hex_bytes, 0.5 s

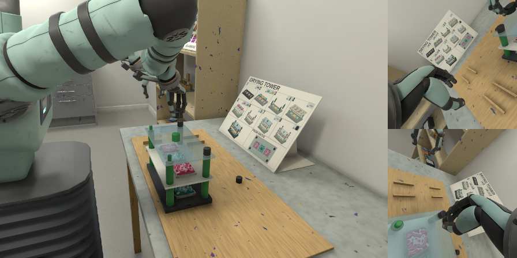R -48 240 739, 1 100 0, 52 -1 85, 12, tips 13 26 104, 21 51 105, 5 50 105. L -156 239 959, 1 100 0, -98 1 -19, 37, tips 12 -14 104, 20 -64 105, 5 -64 105. Base. Camera 450, 1 37 93, 100 -3 0

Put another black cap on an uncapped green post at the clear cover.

B065BC8CC7F380E6F8FFF8008008008008008008008008008008008008008008008AC800800800800800800800800800800800800
